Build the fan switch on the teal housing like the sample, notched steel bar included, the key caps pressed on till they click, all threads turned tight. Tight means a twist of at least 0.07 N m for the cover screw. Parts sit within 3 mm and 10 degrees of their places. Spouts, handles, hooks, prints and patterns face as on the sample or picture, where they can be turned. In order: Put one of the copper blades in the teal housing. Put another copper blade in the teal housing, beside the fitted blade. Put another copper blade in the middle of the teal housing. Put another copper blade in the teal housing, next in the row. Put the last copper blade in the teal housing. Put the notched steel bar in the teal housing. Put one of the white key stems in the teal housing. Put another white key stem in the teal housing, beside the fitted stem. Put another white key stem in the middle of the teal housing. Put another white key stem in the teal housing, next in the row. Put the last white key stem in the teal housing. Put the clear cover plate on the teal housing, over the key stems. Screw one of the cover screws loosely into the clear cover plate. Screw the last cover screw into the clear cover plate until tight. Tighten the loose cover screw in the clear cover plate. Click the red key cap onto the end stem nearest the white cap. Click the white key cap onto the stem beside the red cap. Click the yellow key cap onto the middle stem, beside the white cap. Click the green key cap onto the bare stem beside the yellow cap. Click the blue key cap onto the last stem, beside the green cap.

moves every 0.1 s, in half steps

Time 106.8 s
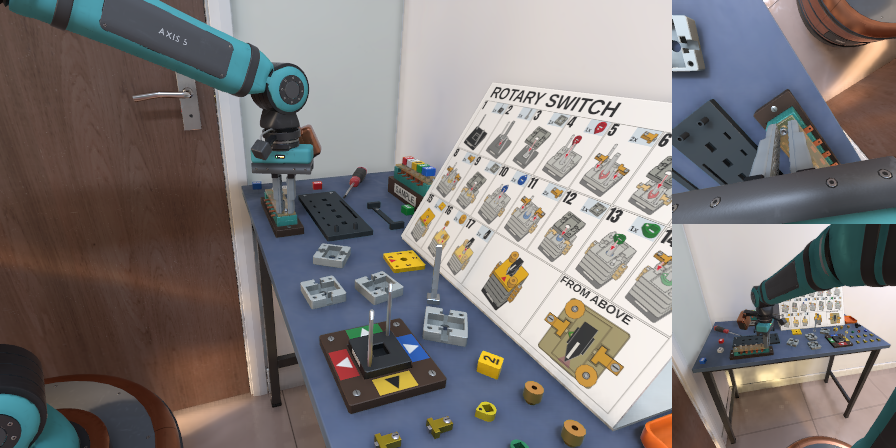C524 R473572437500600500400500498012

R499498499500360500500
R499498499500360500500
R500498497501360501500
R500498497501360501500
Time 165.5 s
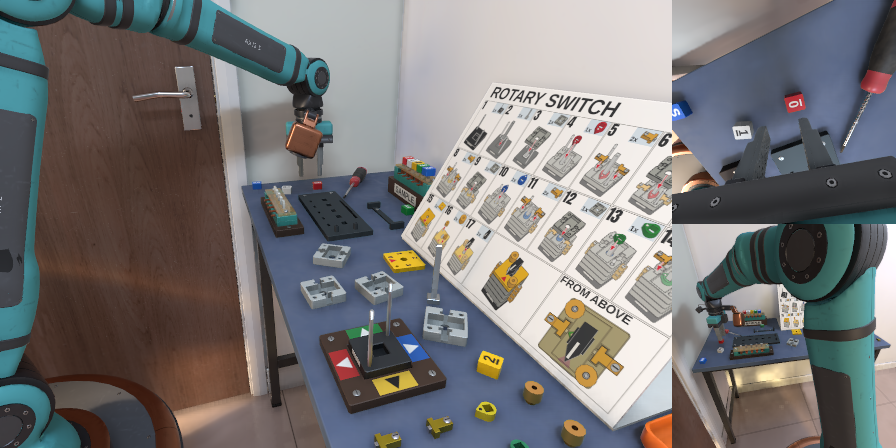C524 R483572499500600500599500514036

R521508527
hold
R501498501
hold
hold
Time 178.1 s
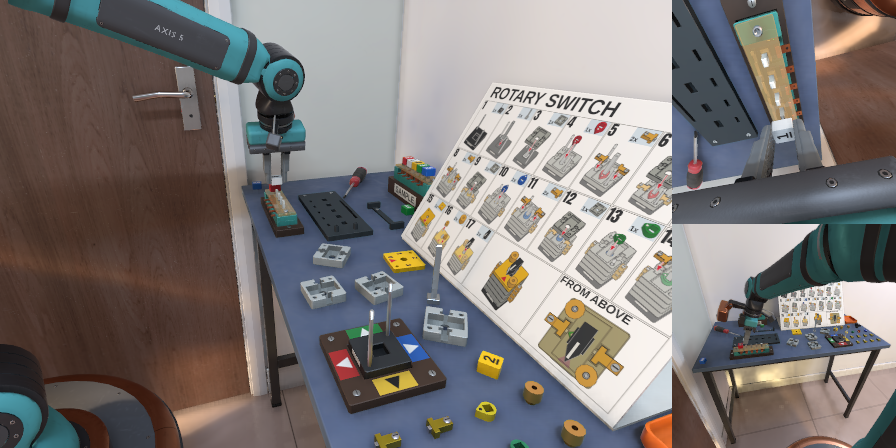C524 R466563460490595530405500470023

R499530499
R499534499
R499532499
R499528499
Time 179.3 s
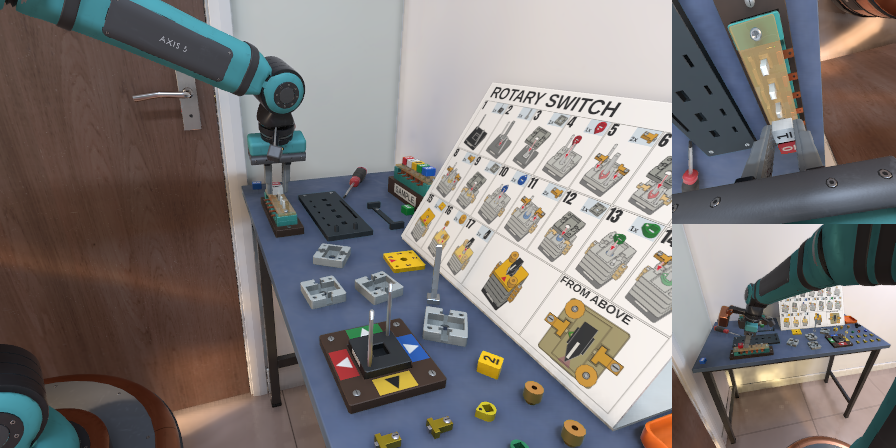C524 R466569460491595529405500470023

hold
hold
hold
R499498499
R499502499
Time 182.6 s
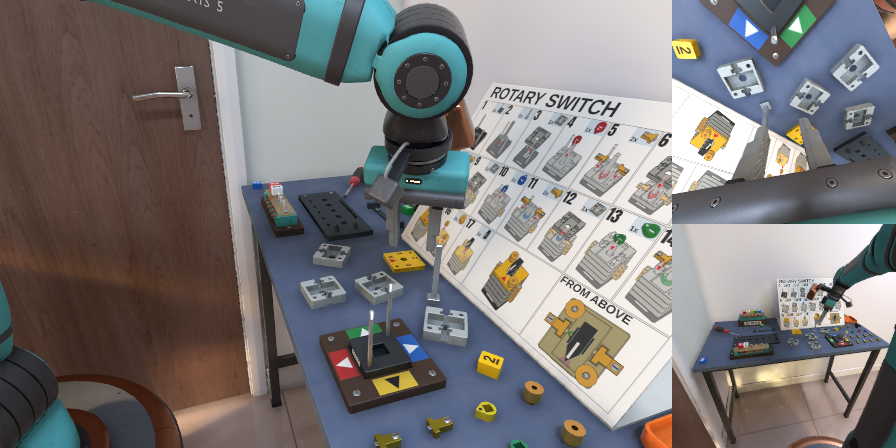C524 R524556367509595530405500531036

R579506369497524500500
R577516373497524500500
R572544385497524500500
R561570400499524499500
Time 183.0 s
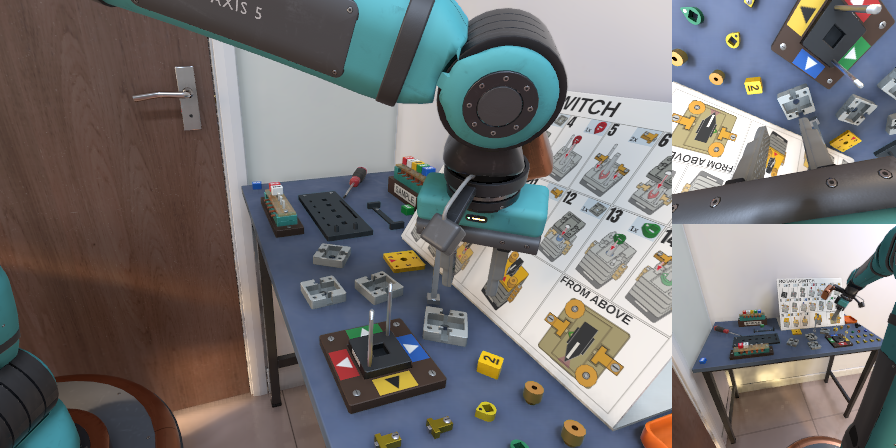C524 R537560347513595528410499544036

R544580432499524499500
R525574459499524499500
R509548484499518499500
R502524496
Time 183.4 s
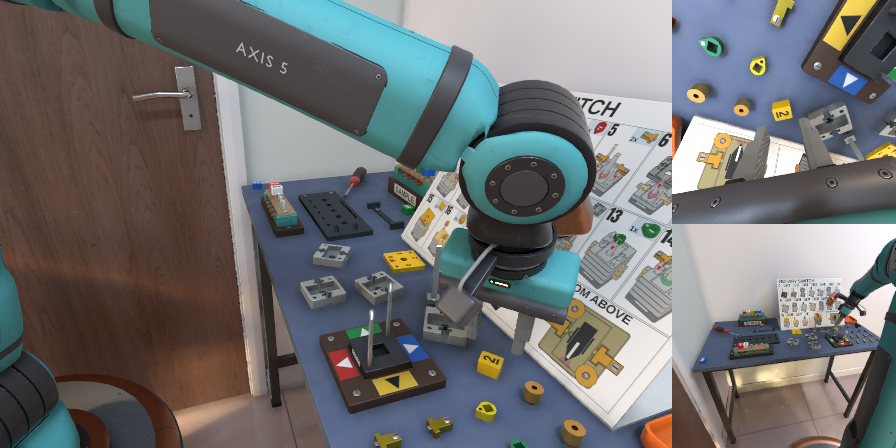C524 R541571340517595526416500554036

hold
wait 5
R497496503
hold
hold
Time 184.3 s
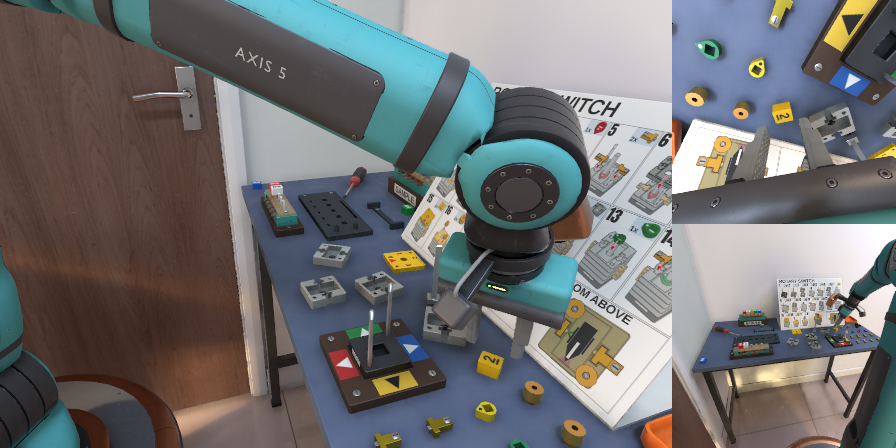C524 R541572340517595526417500555036

R498514504
R498532504500498500500
R500542503
R500542503
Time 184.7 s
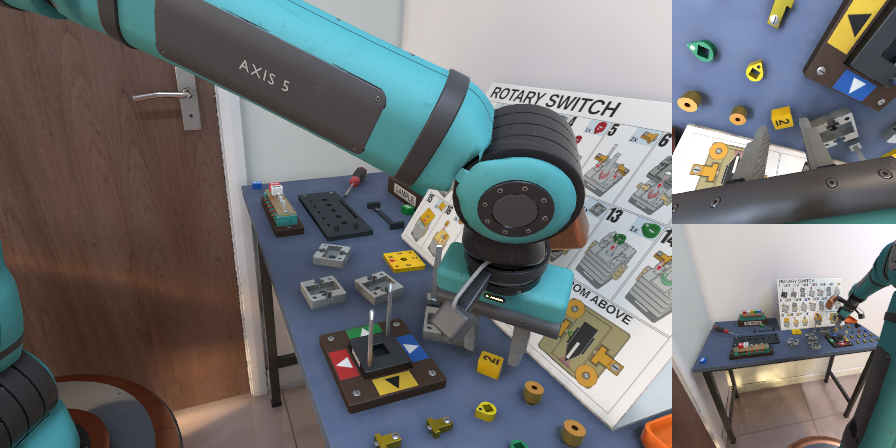C524 R541576340517595526416500554036

R499530501
hold
R499506501
R499500501
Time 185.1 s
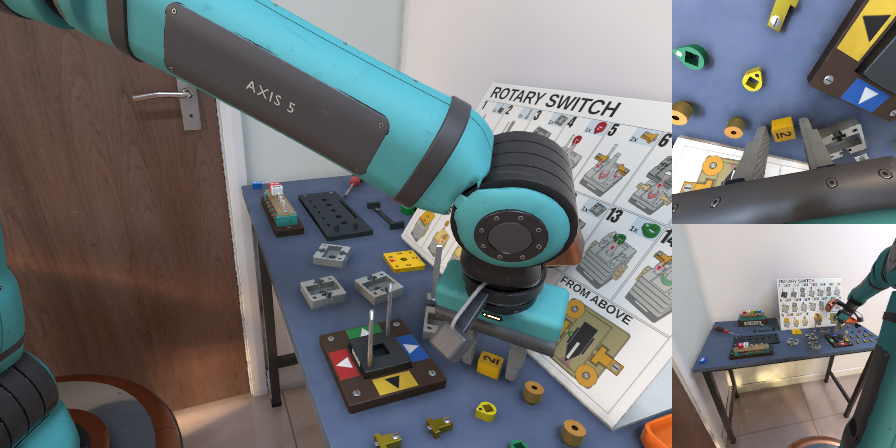C524 R541580340517595526416500554036

R499498501500500500476
hold
hold
hold
R499494501
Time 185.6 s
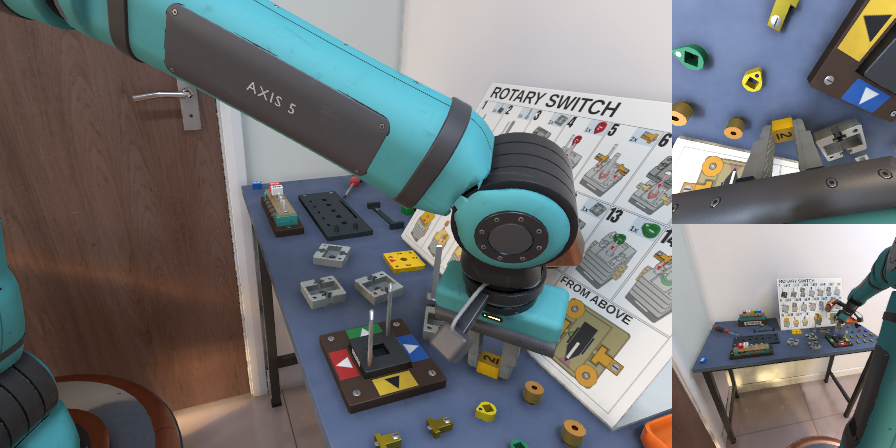C524 R542580340517595526416500554023

R499474501
R497450503500504500500
R495422507500516500500
R492406512500530500500
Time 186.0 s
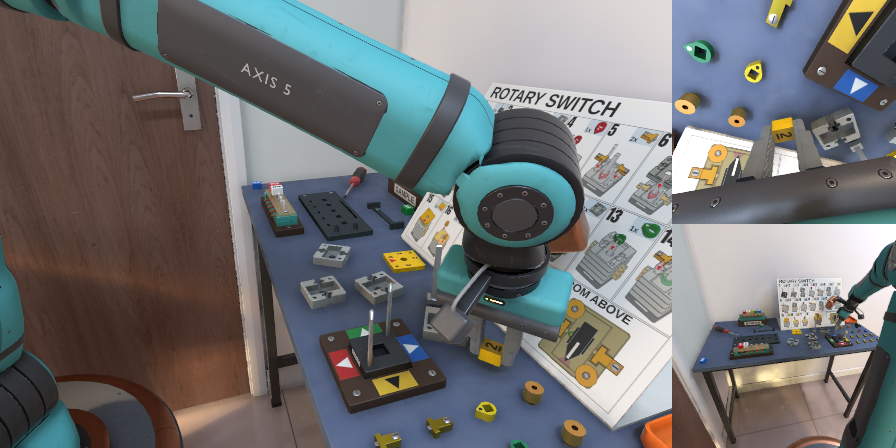C524 R541574341517595526418500557023

R483400529500542500500
R470404548499548499500
R458422570499548499500
R447444585499548499500
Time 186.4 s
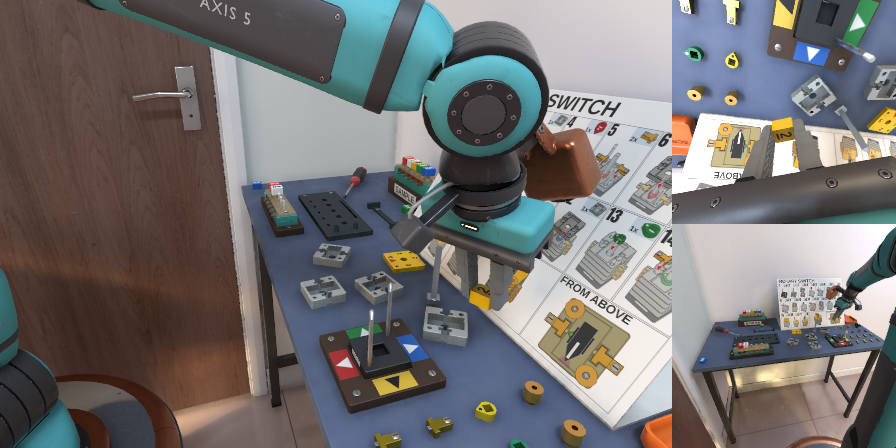C524 R538559347523595520434500575023

R439468594500548500500
R436484600501550499500
R434492601501550499500
R434496601500550500500
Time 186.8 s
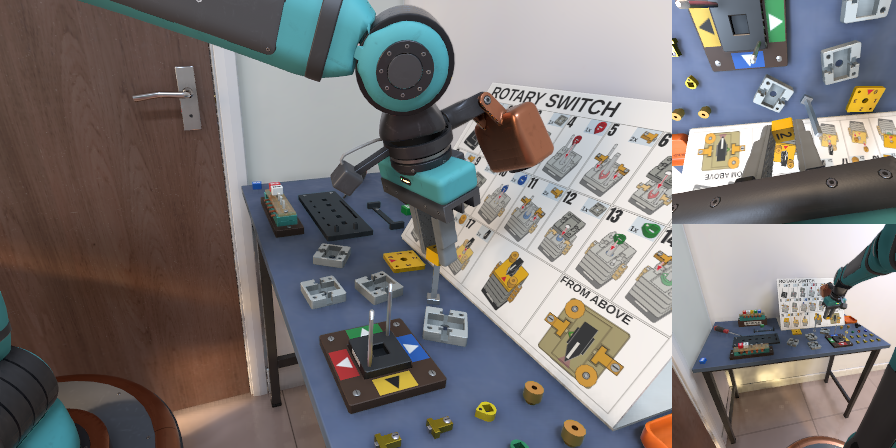C524 R528555363528595513458500591023

R434498601500550500500
R434498601501550501500
R434498601501550499500
R434496601501548499500
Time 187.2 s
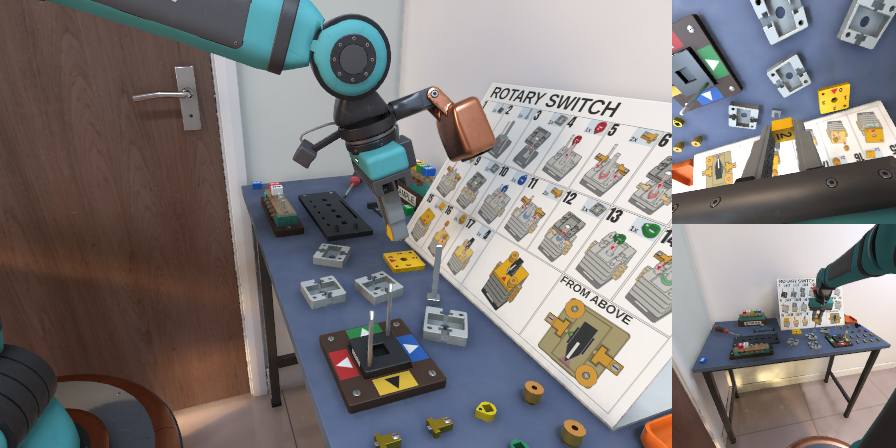C524 R518556379530595504485500599023

R434496601500548500500
R433498599501550501500
R435498598501550501500
R433498599501550501500
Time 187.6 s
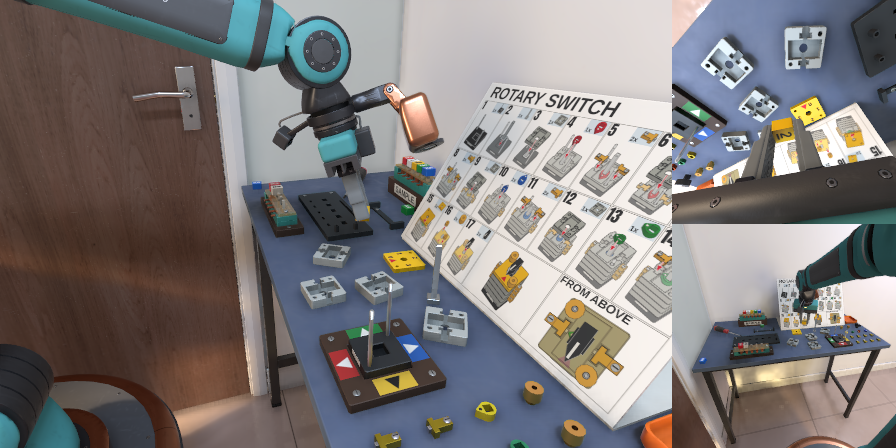C524 R507555395530595496513500599023

R433498599500550500500
R432498601500550500500
R433498599500550500500
R432498601503548500500
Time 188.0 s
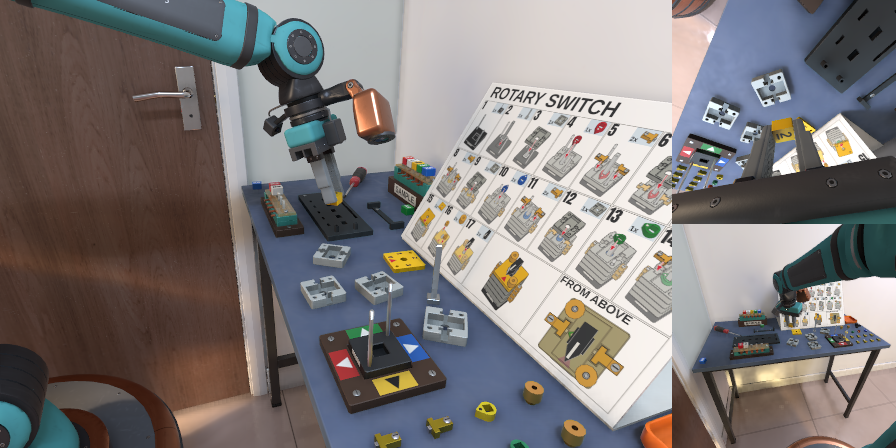C524 R496555412528595487540501592023

R432498601501550501500
R432498601501550501500
R432498601501550501500
R432498601501550501500
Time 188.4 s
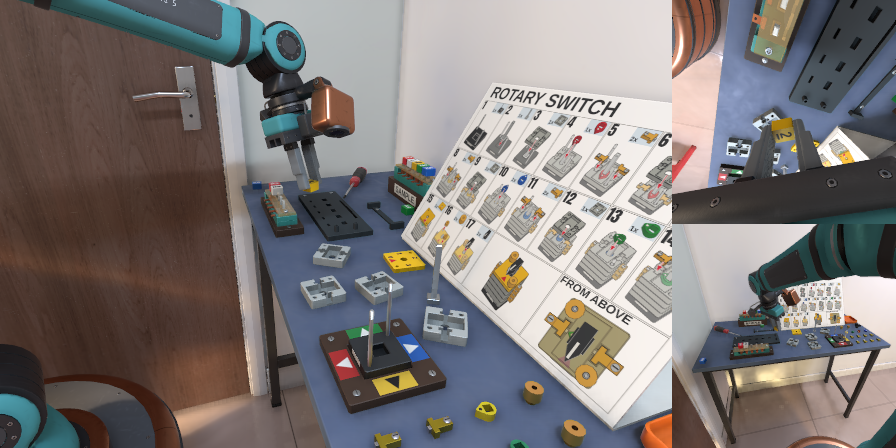C524 R485555428524595480564500577023

R432500601501548501500
R432504601501550501500
R433514599501550501500
R436526594501550501500
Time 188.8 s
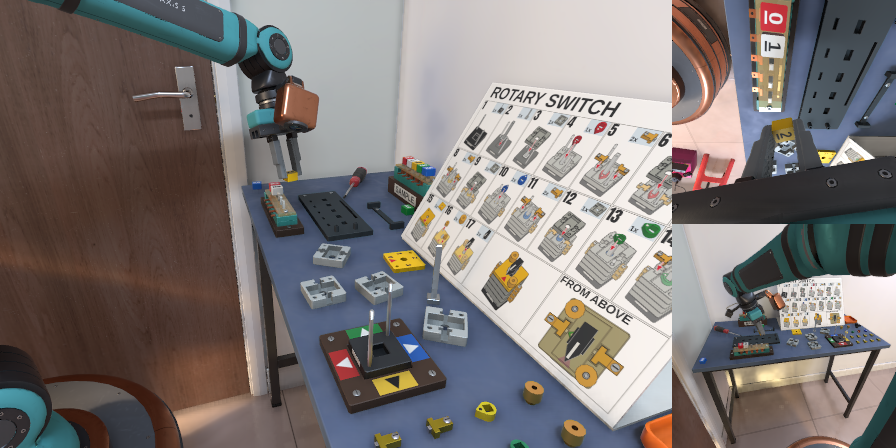C524 R474556445518595474583500556023

R450534571501550501500
R465538545501546501500
R480528520501534501500
R491516508
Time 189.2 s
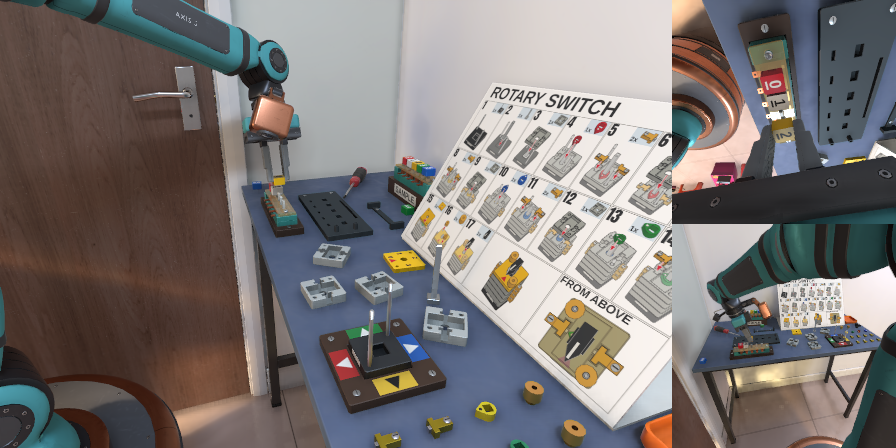C524 R468562454511595471594500534023

R496504501
hold
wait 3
R500498497
R500498494
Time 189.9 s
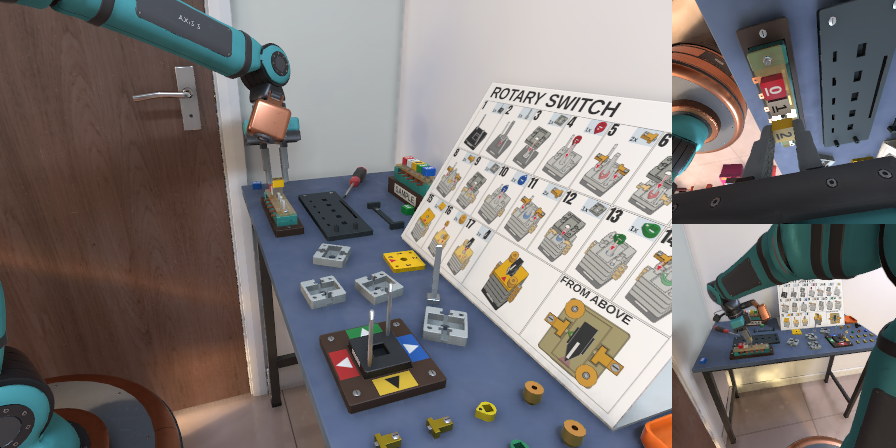C524 R467563455509595471595500531023

hold
hold
hold
hold
R499510496
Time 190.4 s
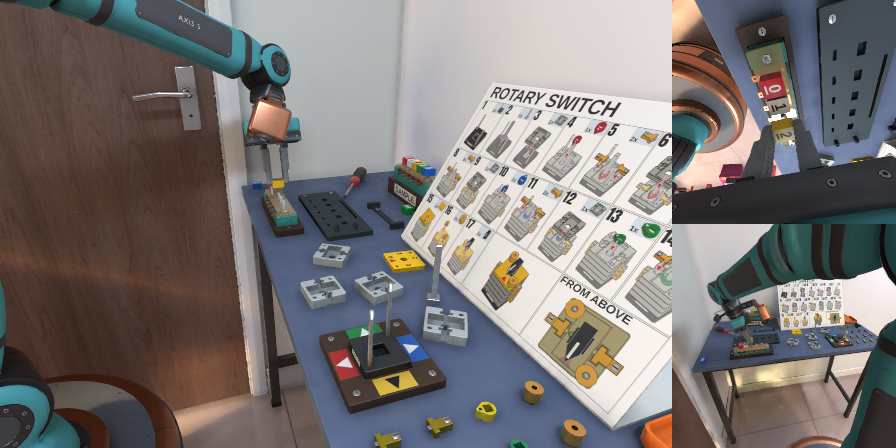C524 R468563454509595471595500531023

R499524496
R499532496
R500534497
R500530497
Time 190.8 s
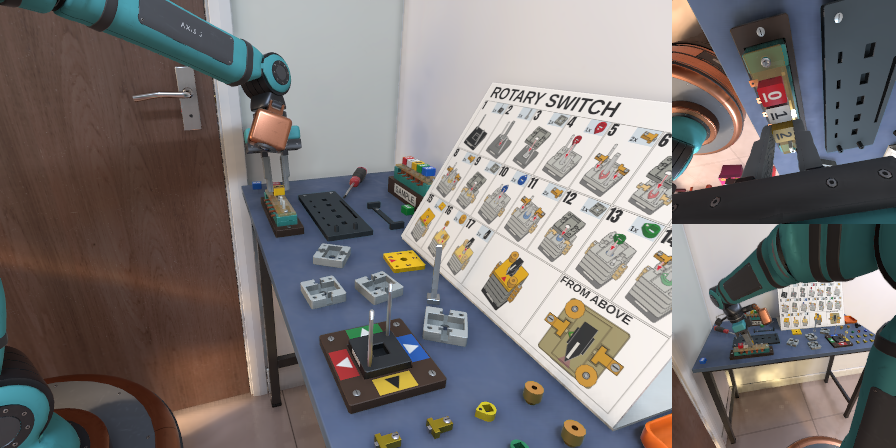C524 R468568454509595471595500531023

R499530499500500500500
R499518499
R499516499
R499504499
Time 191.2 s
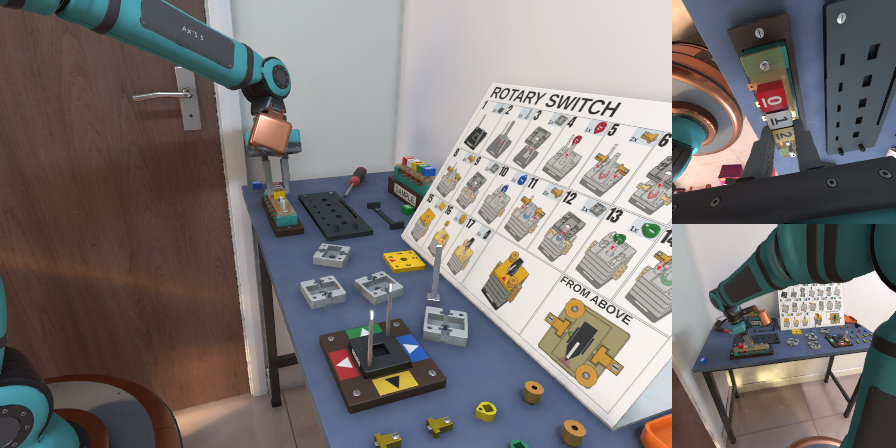C524 R468569454510595470595500531023

R499492499
R499490499
hold
hold
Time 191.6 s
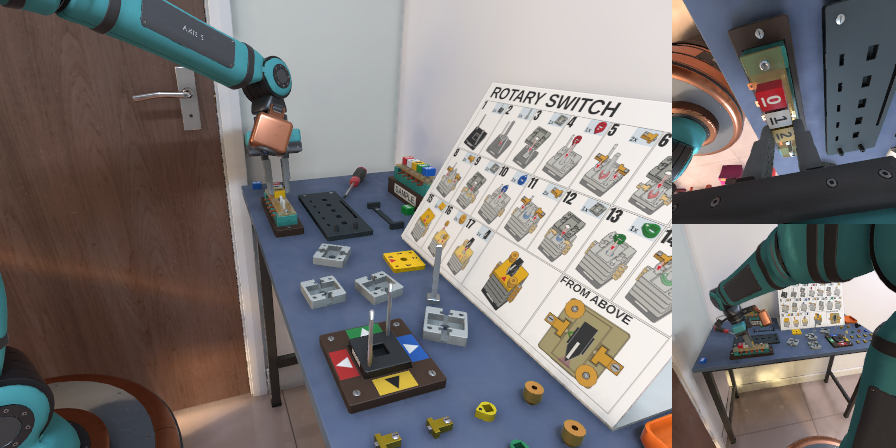C524 R468568454509595471595500531023

R497492497
hold
hold
hold
R499498499
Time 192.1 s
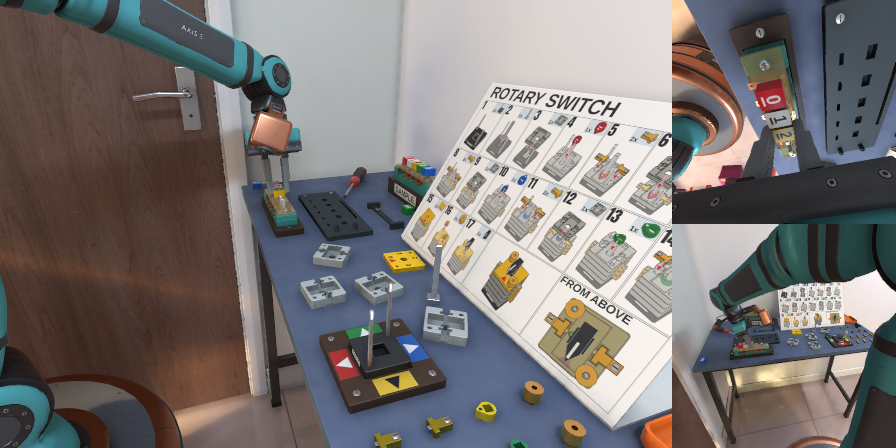C524 R468568454509595471595500531023

R499502499
hold
R499500499500500500510
hold
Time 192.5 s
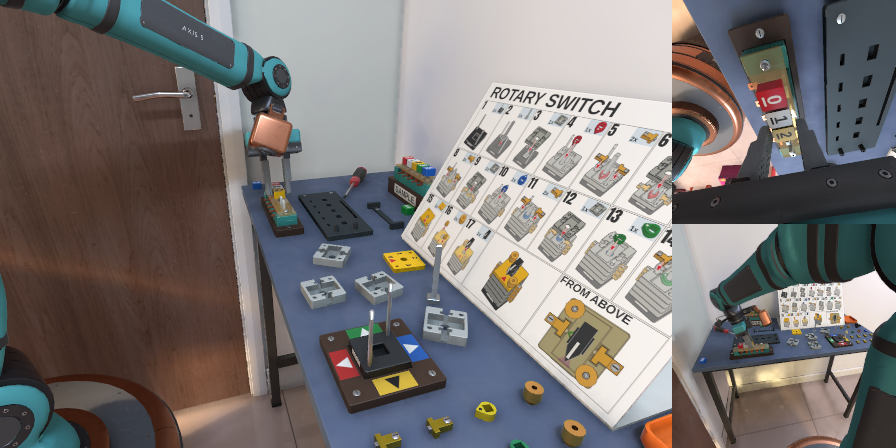C524 R468569454509595471595500531033

hold
hold
R499494499
R499474499
R497454497500496500500
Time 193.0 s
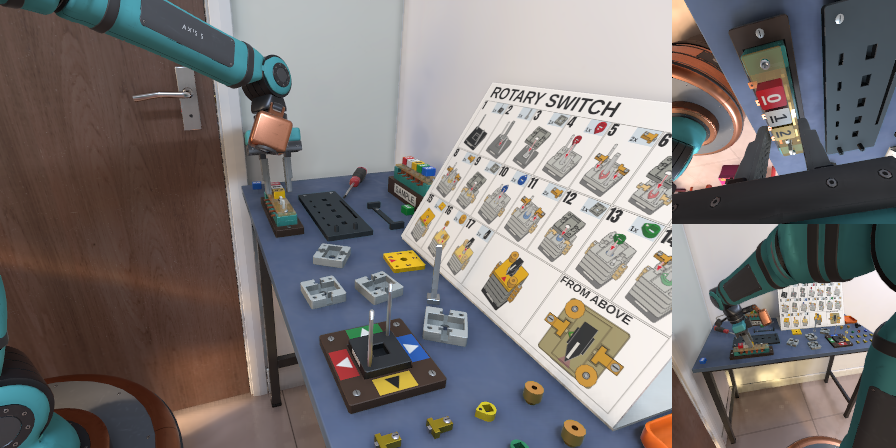C524 R468567454509595470595500531033

R497456497498476507500
R499470499495450515500
R499488499493428522500
R504494499493418525503
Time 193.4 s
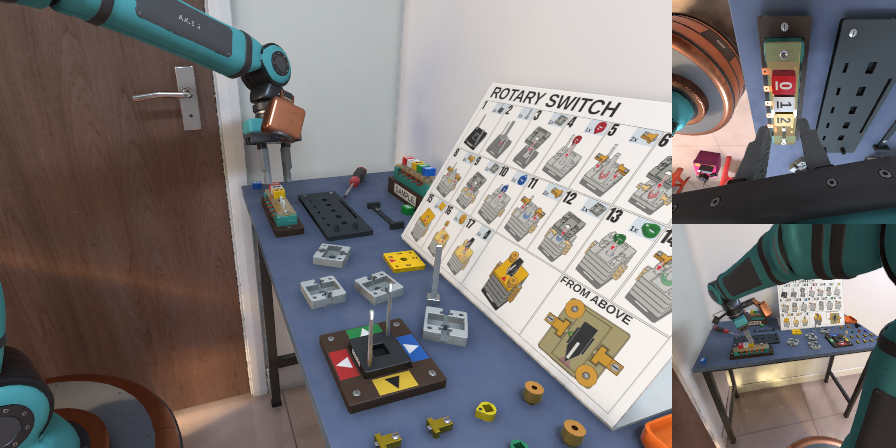C524 R468563454509595470583509555035

R537498499496424517500
R574498502499434508500
R605498503503444500500
R619498504504448496500
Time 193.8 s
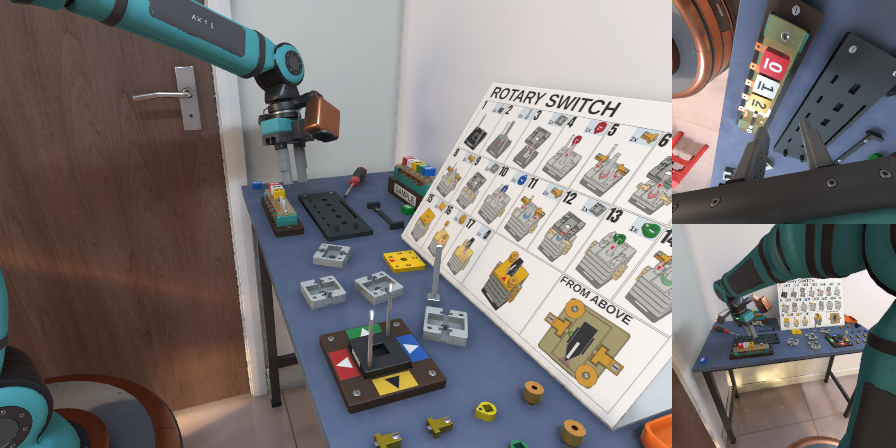C524 R479563455514596474556514582036

R624496505506448495500
R627496505507448496500
R630496505507450496500
R629496506507450496500
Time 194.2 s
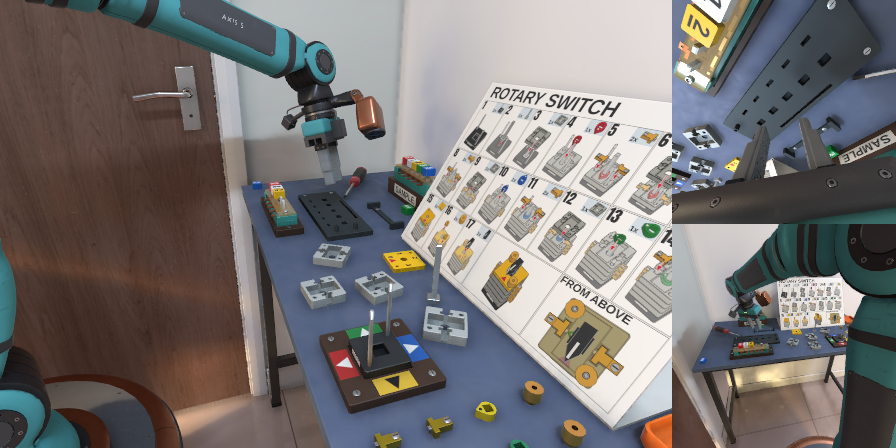C524 R500563456522596483530510595036

R627498505507450496500
R627496505509450498500
R627498505509450498500
R626500506509448498500
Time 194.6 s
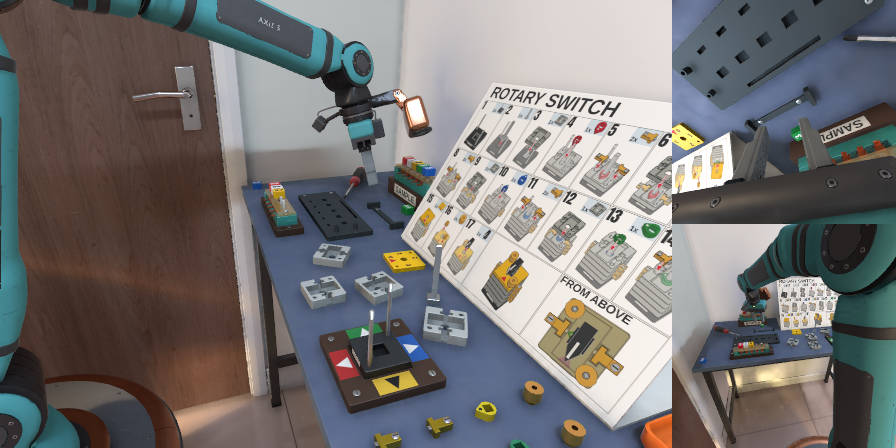C524 R521563457525597494502506600036

R619514507509448498500
R604532506508450501500
R573546504508450501500
R541548504508452501500
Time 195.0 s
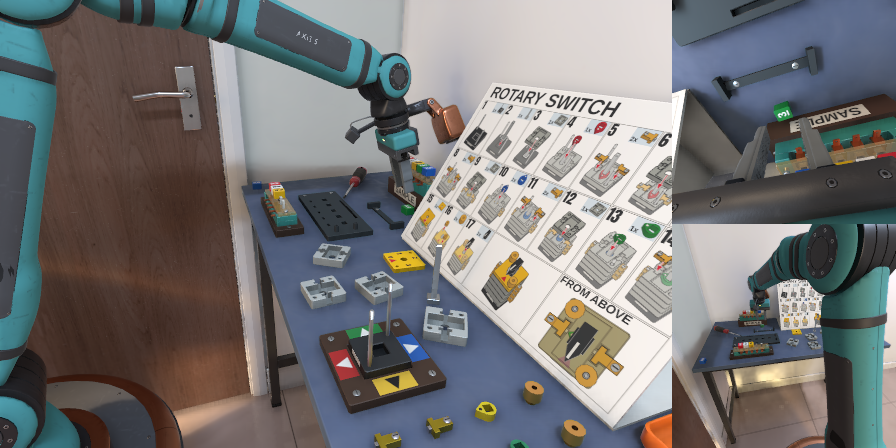C524 R537569459524597505473502596036

R517534501506466500500
hold
hold
R499498499501498499500
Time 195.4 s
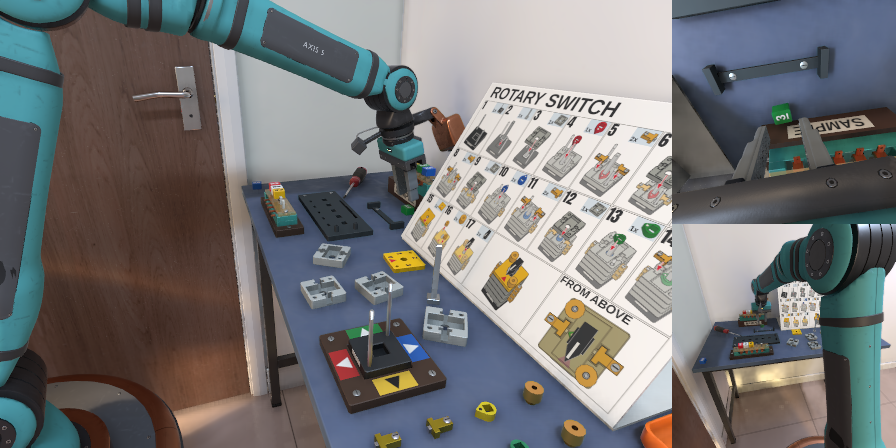C524 R538572459523597510462500592036

hold
hold
hold
R500514497
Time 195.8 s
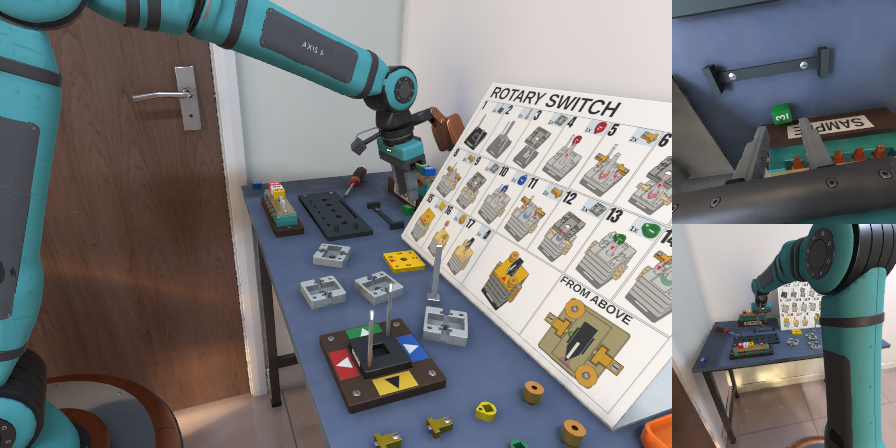C524 R538572459524597510462500592036

R500532497
R500544497
R500542497
R499530499
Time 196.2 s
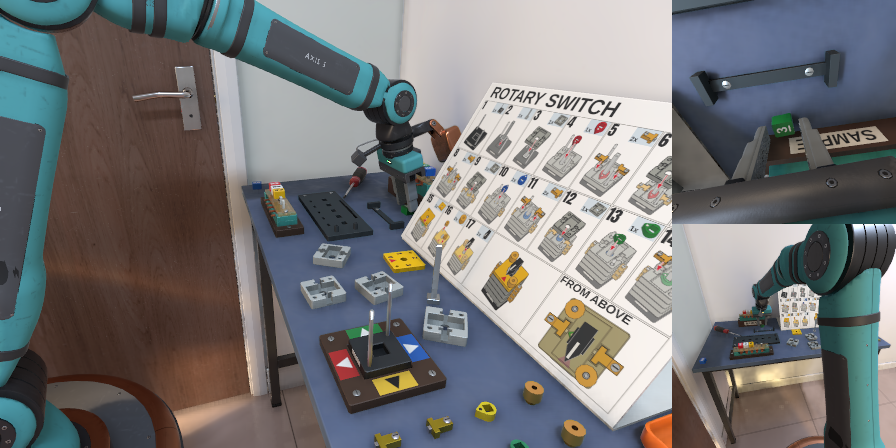C524 R538579459524597510462500592036

R499516499
hold
hold
R499498499500500500476
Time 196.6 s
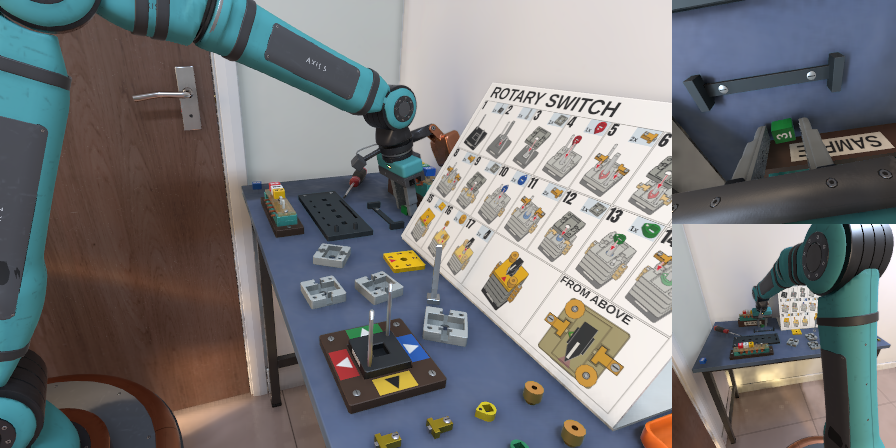C524 R538580459524597510462500592036

hold
hold
hold
R500494497
R500474497
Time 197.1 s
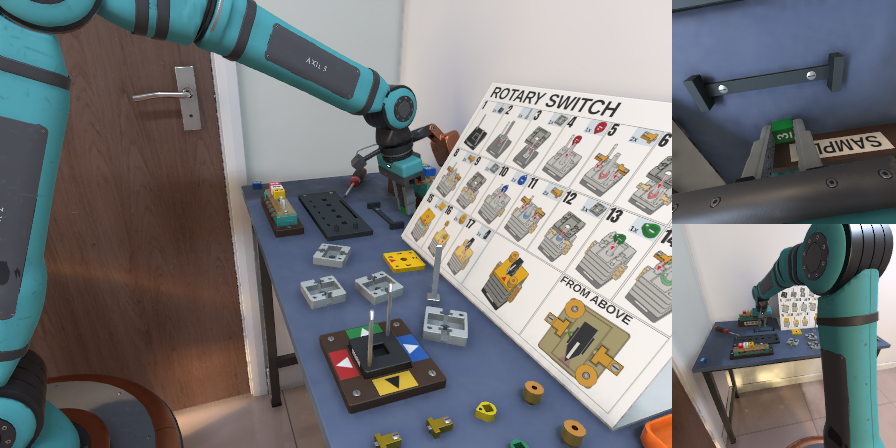C524 R538580459524597510462500592023

R497448497500496500500
R493420498500484500500
R482404497501468501500
R452414494503456503500
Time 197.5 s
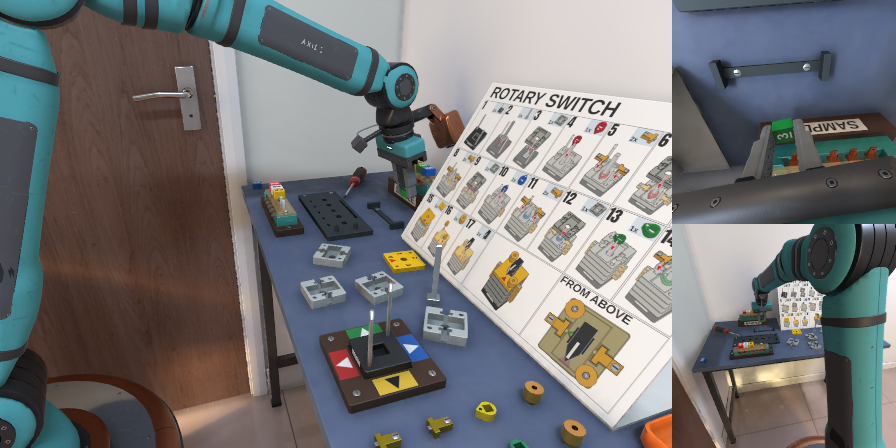C524 R537568459522597512452500588023

R418432489504452502500
R390460485504450502500
R376478481503450503500
R372490480504450504500
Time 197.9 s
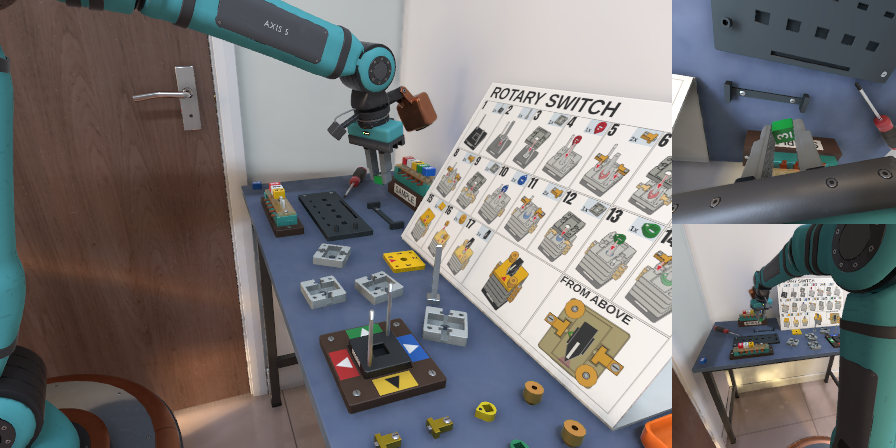C524 R520562457517597519429498571023

R371496478502450506500
R368498478502450506500
R368498478501448504500
R368498478501448504500
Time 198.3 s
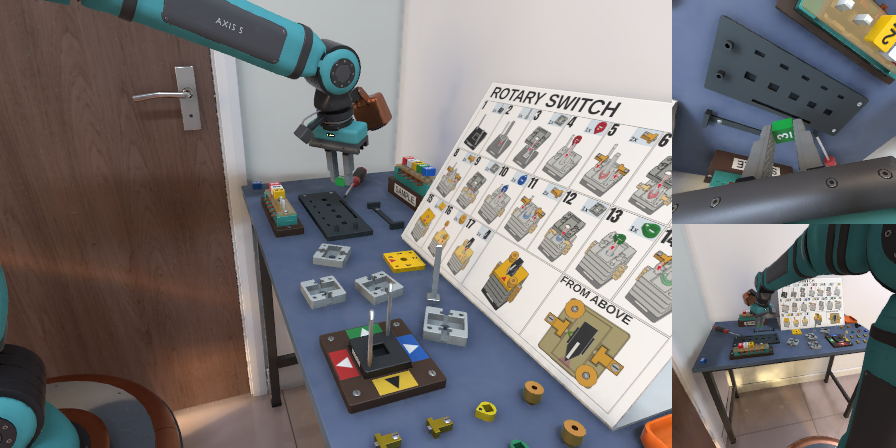C524 R499562453509597524412496548023

R368498478501448504500
R367498476501450507500
R371500478500450506500
R389502481500450506500
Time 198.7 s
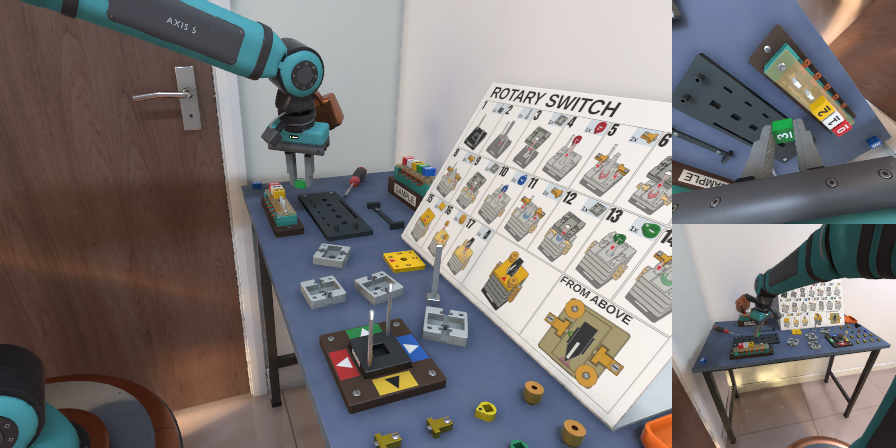C524 R478562450499597525402494521023

R416506484501448504500
R450504489501442499500
R475502493503438492500
R490498498503440489500
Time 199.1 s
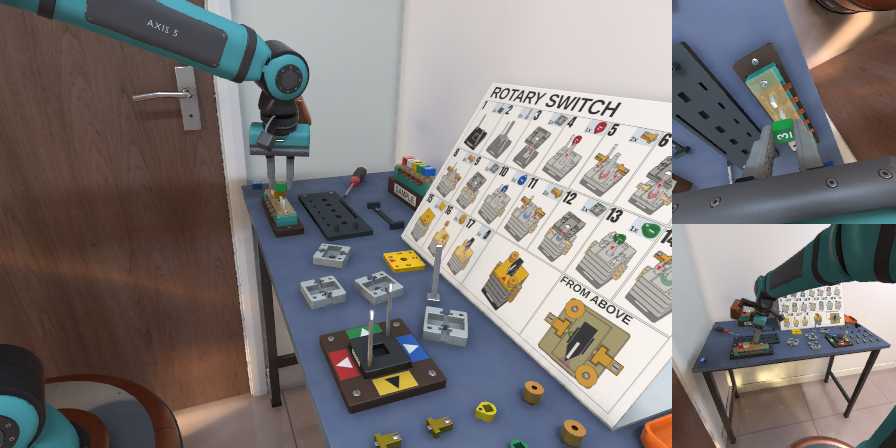C524 R470563448493597525401495488023

R496498498503450489500
R499498499503466492500
R499498499
hold
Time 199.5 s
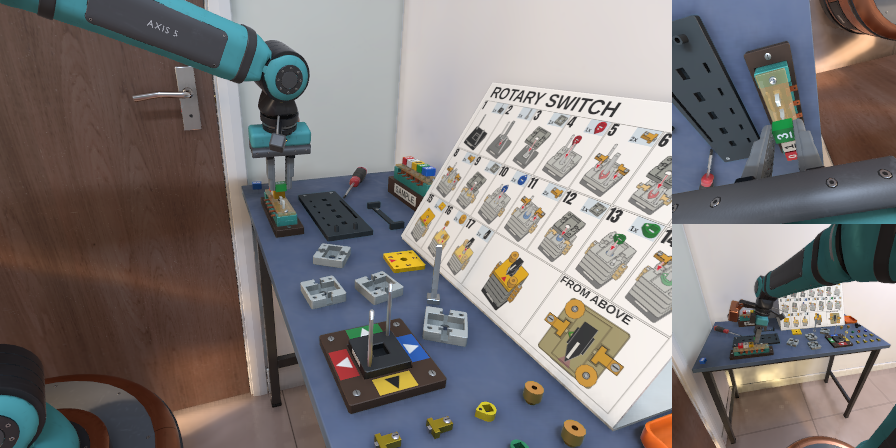C524 R469563448492597525405500470023

hold
hold
R499512501
R499526501
R499534501
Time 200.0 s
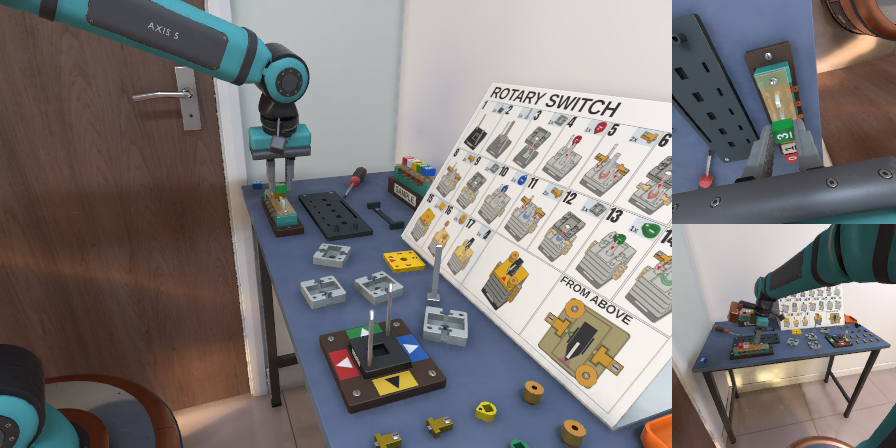C524 R469565449492597525405500469023

R499534499
R499530499
R499524499
R499518499
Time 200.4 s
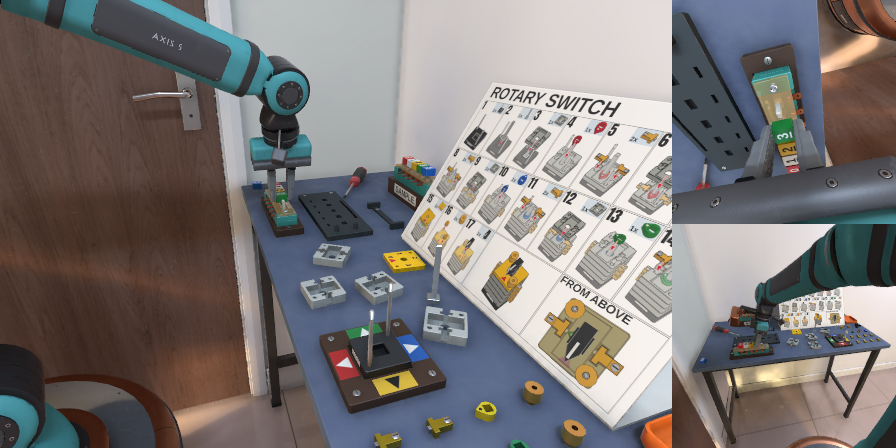C524 R469569449492596525405500469023

R499516499497500500500
R499506499
R497494500
R497492500
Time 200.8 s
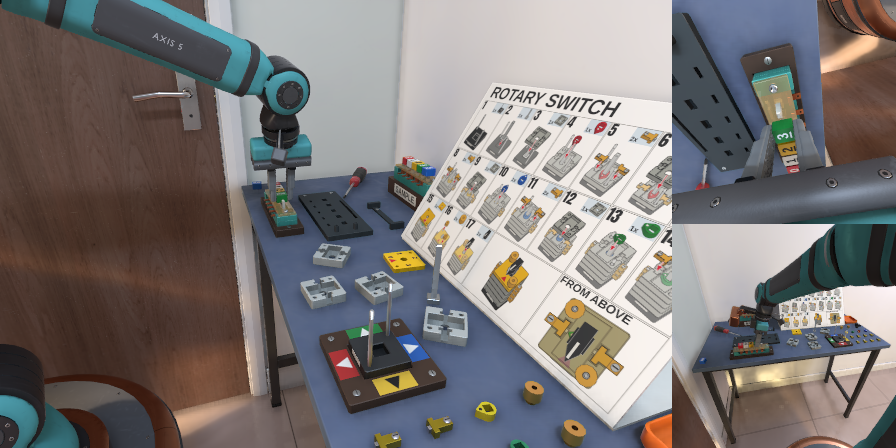C524 R470569449492597525405500469023

hold
R499492499
hold
hold
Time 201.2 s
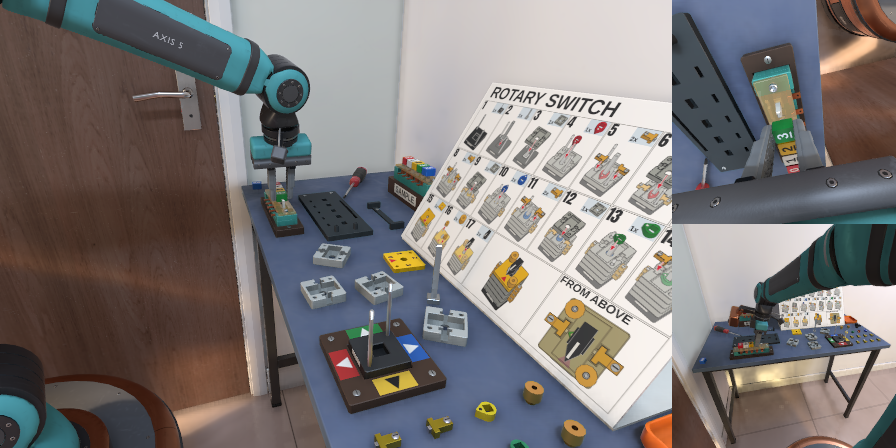C524 R469568449492597524405500469023

R499494499
hold
R499496499
R499500499
R499502499
R499502499
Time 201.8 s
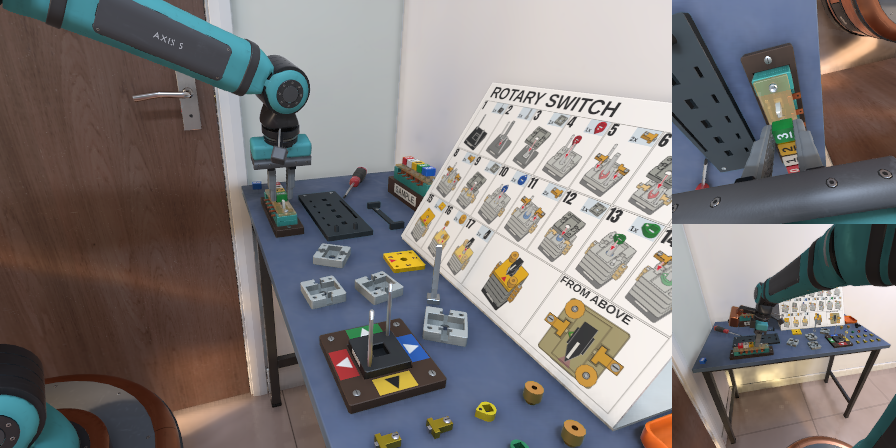C524 R470569449492597524405500469023

R499500499500500500510
hold
hold
hold
R499484499
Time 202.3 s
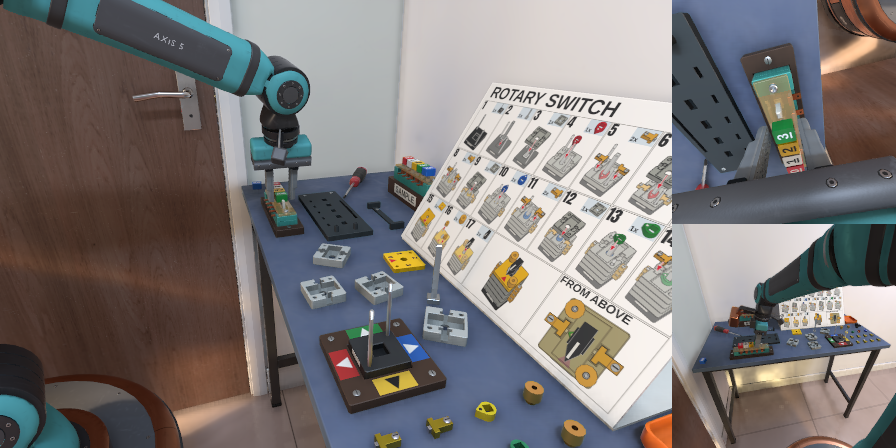C524 R470569449492597524405500469033

R499462499
R499452499500516503500
R497462497497544511500
R497480497495578521500
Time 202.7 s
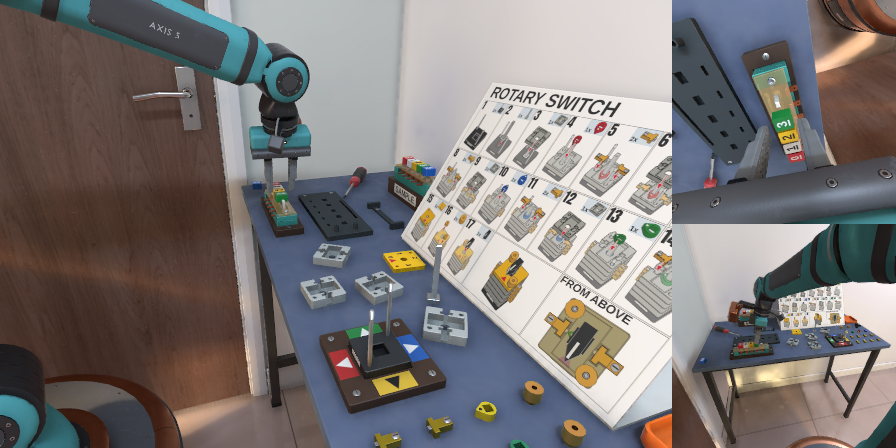C524 R469563449492597524403498477033

R499492499493606528500
R499496499491622529500
R499498499490630531500
R499498499490632533500
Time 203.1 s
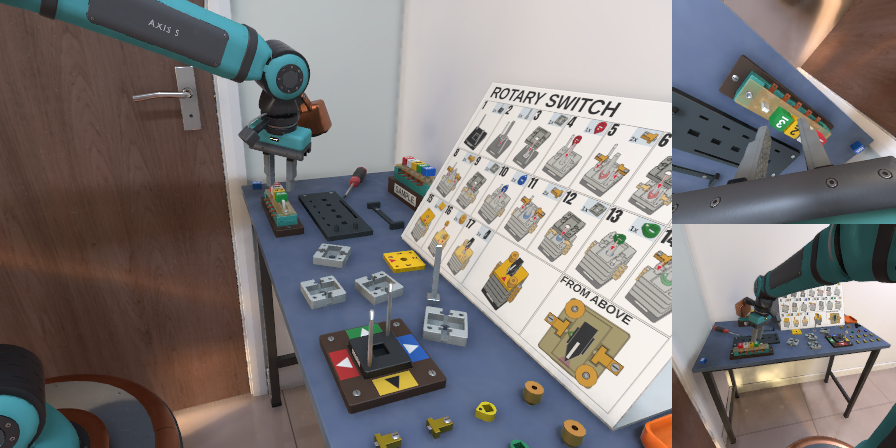C524 R469563449492597524410483540033

R499498499490632533500
R499498499490632533500
R497498500490632533500
R497498500490634533500
